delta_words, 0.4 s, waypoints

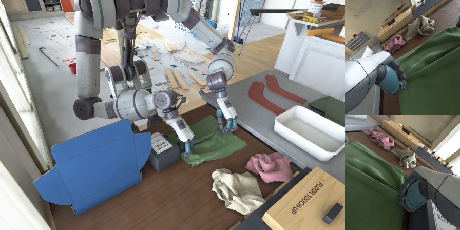R 70 718 666, 1 100 0, 57 0 -82, 9, tips 22 45 150, 30 73 152, 6 77 153. L 286 718 817, 1 100 -1, -58 1 82, 4, tips 23 -48 149, 30 -70 151, 6 -76 152. Base. Camera 736, 2 61 79, 100 -3 0

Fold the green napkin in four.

R down 3 away 1 tipaway 0 open 8t500494503i500502501m500500501 L down 4 open 11t499508503i500496503m500500502 B499500500
